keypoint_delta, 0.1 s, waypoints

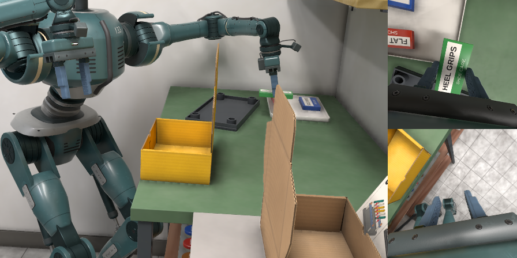R -253 301 1137, 19 97 -16, -66 0 -75, 49. L 291 398 1641, 21 98 -3, -13 -1 -99, 54. Base. Camera 1293, 2 32 95, 100 -5 0

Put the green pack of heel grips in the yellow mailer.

R500500499 L414478449502500507500499498 B500499501
